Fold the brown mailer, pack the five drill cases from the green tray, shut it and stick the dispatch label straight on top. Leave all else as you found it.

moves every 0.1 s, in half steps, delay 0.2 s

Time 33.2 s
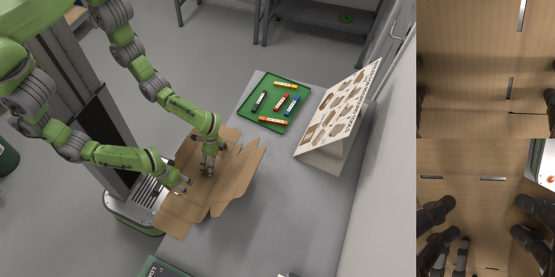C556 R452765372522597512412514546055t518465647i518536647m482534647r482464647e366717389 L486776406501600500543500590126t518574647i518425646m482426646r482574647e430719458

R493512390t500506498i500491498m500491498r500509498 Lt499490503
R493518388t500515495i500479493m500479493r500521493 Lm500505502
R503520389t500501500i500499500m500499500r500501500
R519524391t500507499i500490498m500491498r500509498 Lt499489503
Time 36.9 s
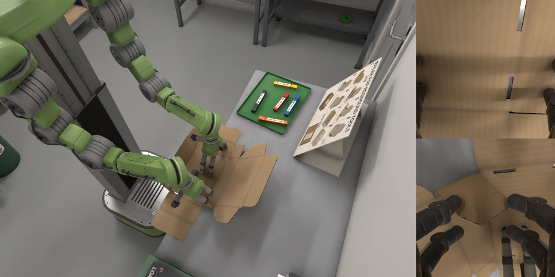C556 R473758360520597514418509556044t518469647i518530646m482530647r482467647e391712378 L486776406501600500544500590126t519574647i518426647m482426647r482574647e430719458

R396534432536574528500
R397542439536572528500r500502500
R397548445536572528500r500501500 Lt499491503
R401556452536572526500
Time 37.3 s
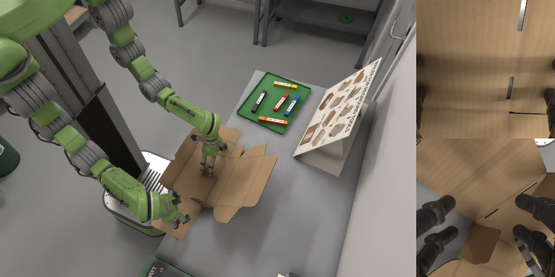C556 R451760343515593532461476589059t518463647i518538646m482538646r482461646e384712373 L486776406501600500544500590126t518574647i518426647m482426647r482574647e430719458

R406560458534572526500
R415564462531564525500
R427568465527554522500 Lr500496501
R447574467515534514500 Li500510504m500504501
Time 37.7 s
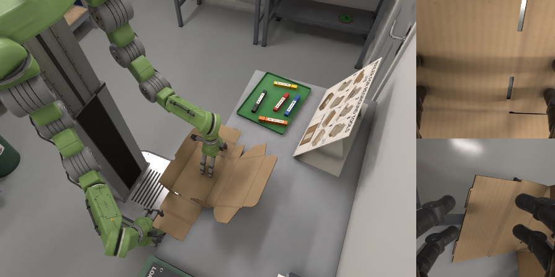C556 R433769334519587546509452587059t518463647i518538646m482538646r482462646e378715369 L486776406501600500543500590126t518574647i518426647m482426647r482574647e430719458

R466580466504514507500e499502465
R492582477 Lm500503501
R512580493498500501500
R530560512
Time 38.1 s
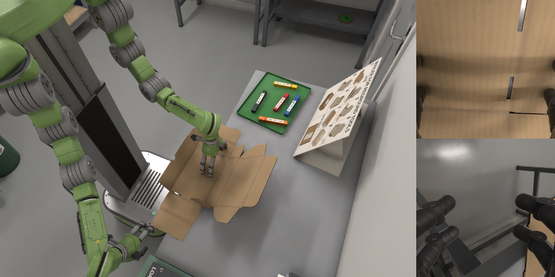C556 R418786326524581553542442570059t518463647i518538646m482538646r482462646e376717363 L486776406501600499543500590126t518574647i518426647m482427647r482574646e430719458

R537528525
R528490520 L496524507
R512458509
R503442503496500499500 Li500510503
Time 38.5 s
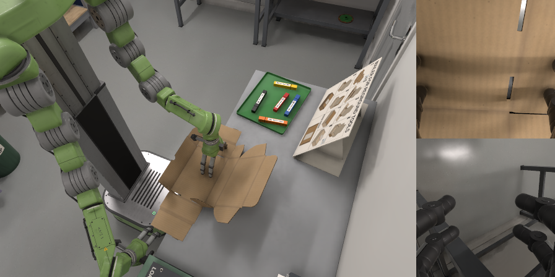C556 R422798327524581553542442570059t518463647i518538646m482538646r482462646e379718359 L486776405501600500544500590126t518574647i518426647m482426647r482574646e430718458

R505440505492500500500 Lt499492503
R509428511487500501500
R514414516482498504500e487500548
R527404522476498506500 Li500509503m500502502
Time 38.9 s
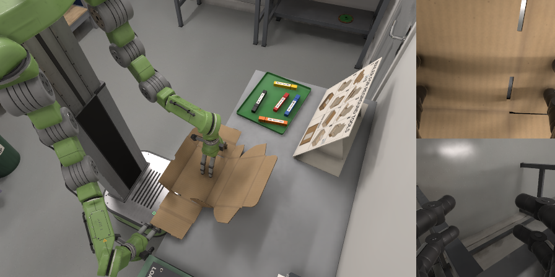C556 R424787328524583550542445572059t518463647i518538646m482537646r482462646e377718365 L486776405501600500544500590126t518574647i518426647m482426647r482574646e430718458

R543402526469498506500 Lt499492502
R558408530469498508500 Lr500497502
R570416534473496509500i500500501 Lm500503501
R578428540477496508500
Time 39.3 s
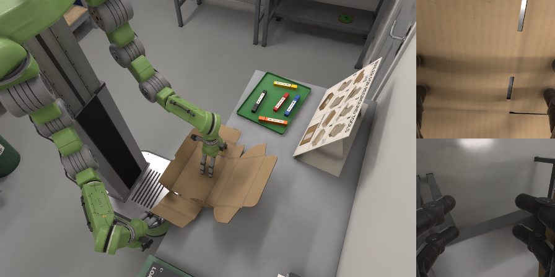C556 R427771331522590536543457579059t518463647i518538646m482537646r482462646e375717375 L486776405501600500543500590126t518574647i518426647m482426647r482574646e430719458

R578442548483498510500 Lm500503500
R569456565489498509500i500501500 Lt499492503
R556468575494498507500
R533484553
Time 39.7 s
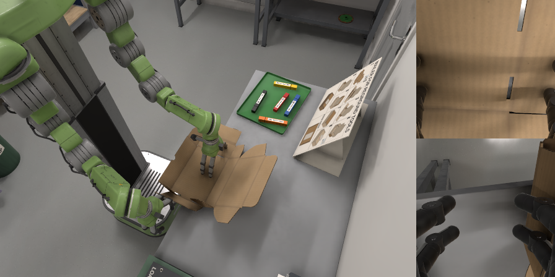C556 R441754338516597518544477587058t518463647i518537647m482538646r482462646e379714378 L486776406501600499543500590126t518574646i518426647m482426647r482574647e430719459

Li500509503r500496501
R501500502502500501500 Lm500502501
R500502500
hold
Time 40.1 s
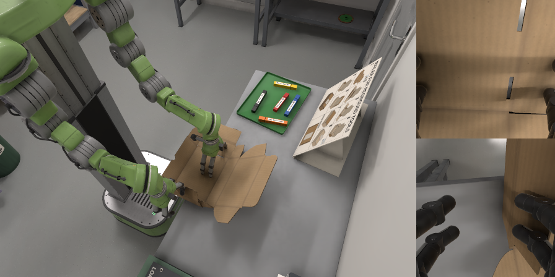C556 R451749349511598514544483588059t518463647i518537647m482537646r482462646e382712379 L486776406501600500543500590126t518574646i518426647m482426646r482574647e430719458

R502498501t500497500i500503500m500504500r500498500
R501476504500498500500t500492500i500508500m500511500r500492500
R499452512498492499500t500486500i500514500m500518500r500487500e496458505 Lt500492503e494508507
R496444524496472499500t500483500i500519499m500522499r500483500e489438511 Le494510507
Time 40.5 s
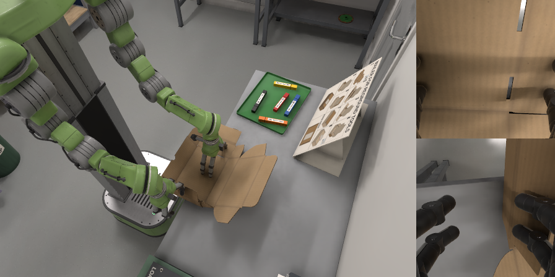C556 R450749349511598514544482588059t518462647i518538647m482537646r482462646e382712379 L486776406501600500543500590126t518574646i518426646m482426646r482574647e430719458

R494452538494452498500m500520499r500487500e485436517 Le494510507
R495466550492442498500m500512499r500492500
R492480558492438498500i500503500m500501500
R491494562494436500500m500495500
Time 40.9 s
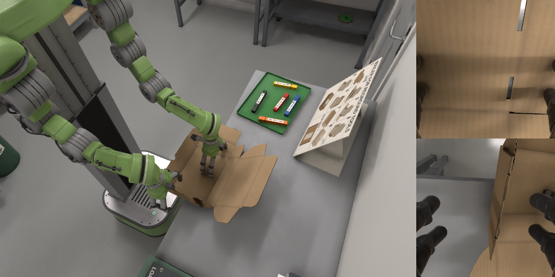C556 R449740353510599514531484594090t518447647i518552647m482556647r482448647e380702381 L486776406501600500544500590126t519574646i518426646m482426646r482574646e430719458

R493506562494438500500 Lt499492503
R494516561492438498500
R494524559492438498500 Lr500497502
R495534555494438498500
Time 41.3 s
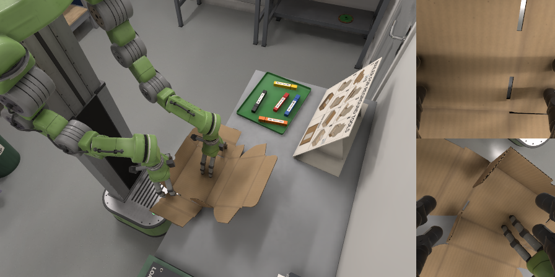C556 R447736366505599511481490598099t518443647i518558647m482559646r482443647e376698386 L486776406501600500544500590126t519574647i518426646m482426646r482574646e430719458

R496538553494438498500
R498544547494438498500
R497550543494438498500 Lr500497501
R499554535495444496500
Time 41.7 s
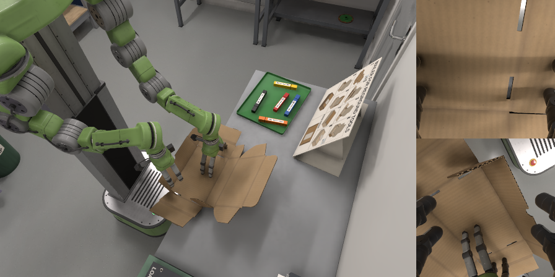C556 R446743378502600507440496580099t518443647i518558647m482558646r482443647e371699388 L486776406501600500544500590126t518574647i518426646m482426646r482574647e430719458

R500556529495454496500
R502560523498472499500
R504562516500490500500
R507562506 Lt499493503m500503502
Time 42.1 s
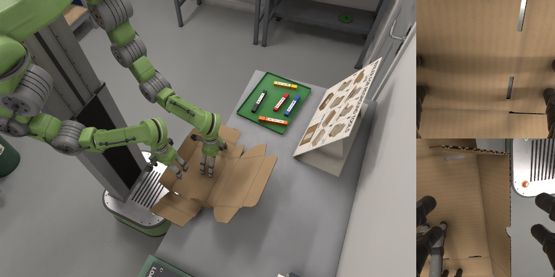C556 R445754386502600503413500549099t518443647i518558647m482558646r482443647e368703389 L486776406501600500544500590126t518574647i518426646m482426646r482574647e430719458

R510564501
R523558492
R538548481 Lr500497500
R551534474
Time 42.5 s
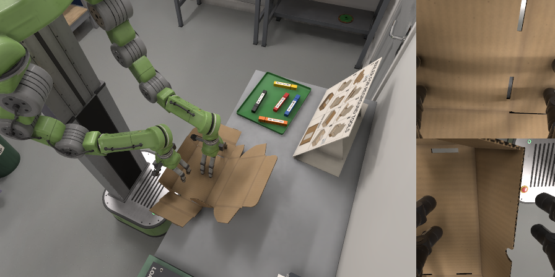C556 R446767388501600503411500545099t518443647i518558647m482558646r482443647e369708389 L486776406501600500543500590126t518574647i518426647m482426647r482574647e430719458

R555522474 Lt500493502m500503500
R541520480i500499500m500499501
R522524487 L496518507t500494502m500502500r500498501
R508522494i500497501 L496486507i500508504
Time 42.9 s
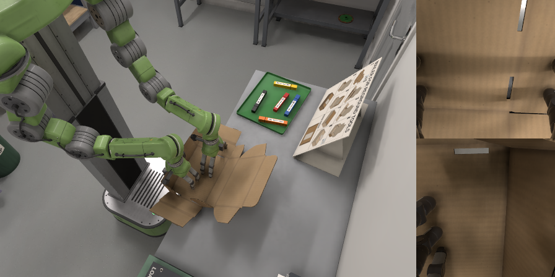C556 R455774384501600503411499545101t518443647i518560646m482558646r482443647e378710388 L486776405501600500543500590126t518574647i518426647m482426647r482573646e430719458

Ri500496501 L496452505m500502501
Rt500496500m500498501 L501426502t500498500i500503501m500500501r500500501
Rt500495500i500496501m500498501 L501420502499504502500t500506497i500493496m500496498r500504498
Rt500494500m500497500 L500426515495516503500t500513493i500485492m500491495r500510495
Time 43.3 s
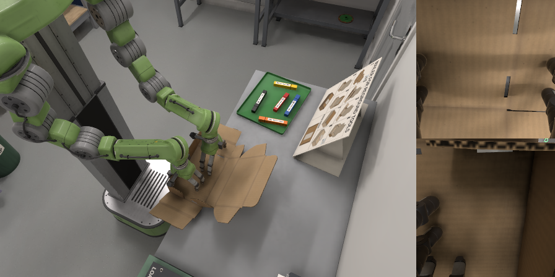C556 R458776382503600502411501545097t519446646i518559646m482559647r482443647e380711388 L485772406501600500544500590121t518569649i518432650m482428647r482572647e430719459

Rt500493500m500497500 L496434530489532503500t500518490i500480489m500486491r500515491
L496440551482550505500t500519488i500479487m500482488r500518488
Rt500492500 L501442565477564508500t500517487i500479487m500480487r500520487
L513452574475570508500t500513489i500483489m500483489r500517489
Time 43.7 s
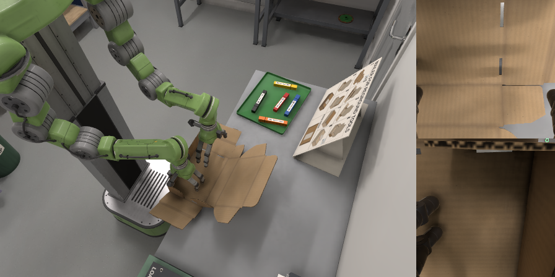C556 R458776382503600502411502545095t519446647i518557646m482557647r482443647e380711388 L485756409500600495553504585126t518581643i518421644m482420643r482580643e430716460

Rt499492500i500498501 L525462577475570508500t500509492
Rm500501500 L537478576475568508500
L545492572475568508500
L549510563476568506500i500499499
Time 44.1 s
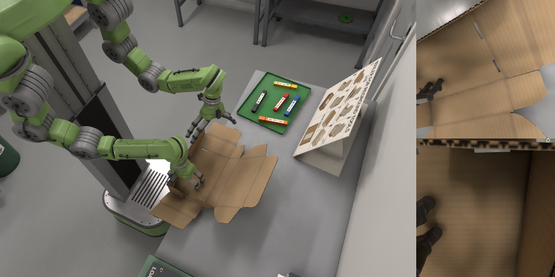C556 R458776382504600501411503546097t519443647i518556647m482556647r482443647e380711388 L486746423489597480585520549126t518599628i518399630m482399630r482601630e430713468

Ri500501500 L552522553476568506500
L551536543476568506500
L549544534476566506500
Rt500496499 L546550523478564504500
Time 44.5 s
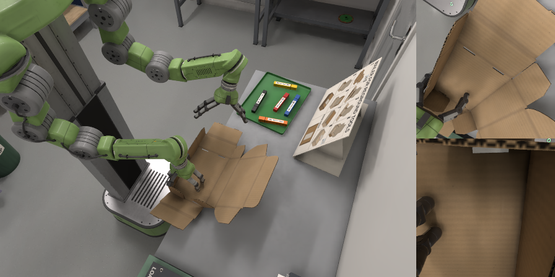C556 R458776382504600501411503546099t518441647i518556647m482557647r482442647e379711388 L495746437471592472596529498126t518601627i518398629m482398629r482602629e440703471

Ri500500499 L542550514478560504500
L530550496485544502500
Rt500499500 L515544481492524500500
Rt500501500 L505528483499510498500
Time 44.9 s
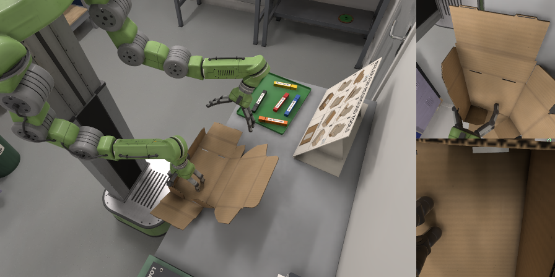C556 R458776382504600501411503546101t518441647i518557647m482557647r482442646e379711388 L504755442455585473584530454126t518601627i518398629m482398629r482602629e458699471

Rt500502500
hold
Rt500503501i500499501
Rt500504501
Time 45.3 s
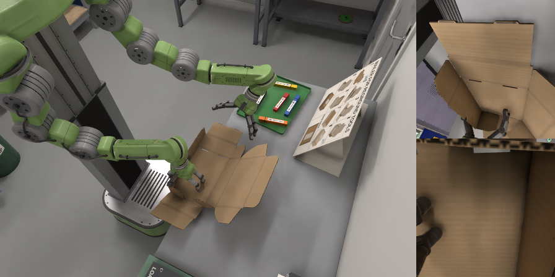C556 R459776382504600502411503546104t518438646i518558646m482558647r482443646e379711388 L507762440449583476574528439126t518601627i518398629m482398629r482602629e463701469

Rt500505501r500499501
L499502496
Rt500506501 L499502496
Rt500506501
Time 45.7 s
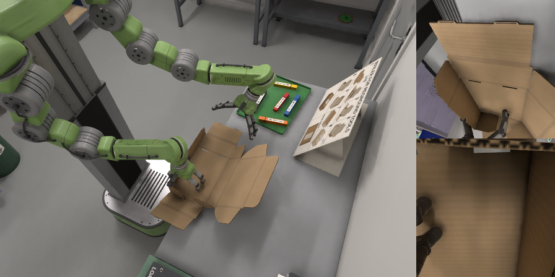C556 R459776382504600502411503546103t518439646i518558646m482558647r482443646e379711388 L507762440450583476575527440126t518601627i518398629m482398629r482602629e463701469

Rt500506501i500498501r500498501 L501500498
Rt500506501
Rt500507501
Ri500498500 L495506486
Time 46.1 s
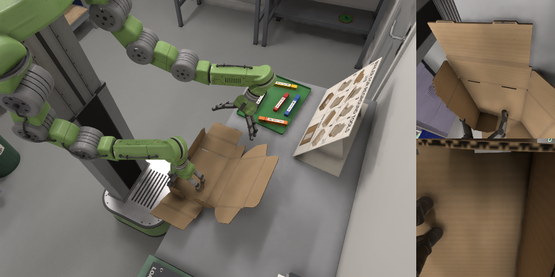C556 R459776382504600502411503546102t518440646i518558647m482558647r482444646e379711388 L507762440450583476575527440126t518601627i518398629m482398629r482602629e463702468

Rr500497501 L491520466
Ri500498500 L485528448
L480528443
Rt500505500 L476522442
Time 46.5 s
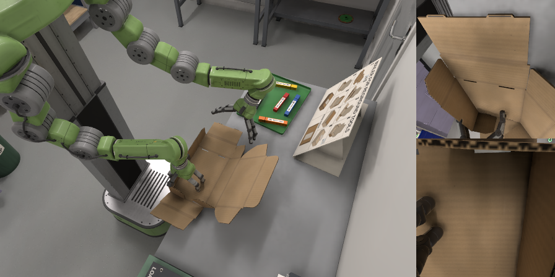C556 R459776382505600501411503546099t518442647i518557647m482558647r482444647e379711388 L506765435450583476575528440126t518601627i518398629m482398629r482602629e463703467

Rr500496500 L472514443
L464508459499498498500
L450506486496496499500
Rt500502500r500495499 L440504506494496498500
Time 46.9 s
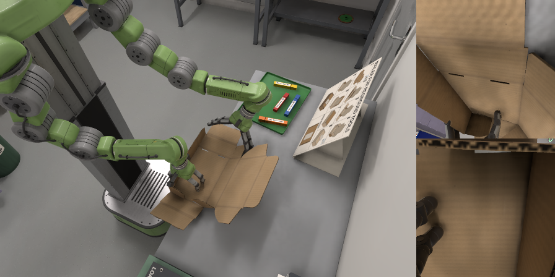C556 R459776382505600502411504546096t518445647i518557647m482558647r482444647e379711388 L502769425450583477575528439126t518601627i518398629m482398629r482602629e460705462

Rt500502501 L434506515494496498500
Rt500501501 L439518510494496498500r500495504
Ri500499500 L455528498495494496500r500493506
Rt500501501i500499500r500501500 L479526484494490490500r500495504
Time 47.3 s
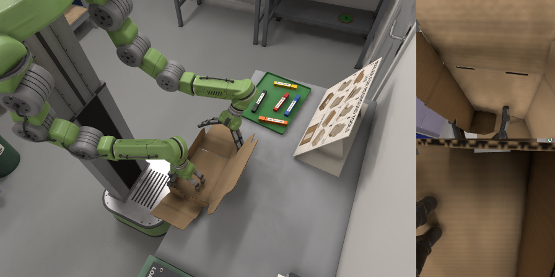C556 R459776382505600501411503546096t519444646i518557647m482558647r482441647e379711388 L491768424456584469579520442126t518601627i518398629m482398629r482606625e447712466

Rt500501501i500501500r500503500 L489522480491486487500
Ri500501500 L491522481490486485500
Rt500500501 L491520481490486485500
R489494503 L490518483493488488500
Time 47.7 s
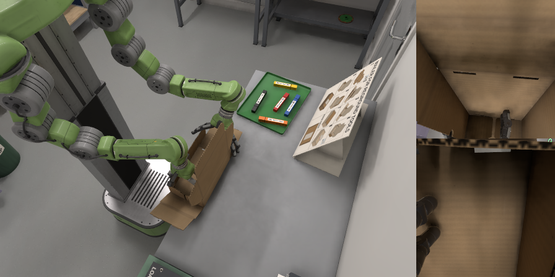C556 R459776382504600501411503545097t519444647i518557647m482558647r482441646e379711388 L486773421466585460585510449126t518601627i518398629m482398629r482601629e436719470

R479460507t500499501 Lr500499501
R481424507
R483406508t500499499
R496402499t500505499i500494500m500494500r500506500
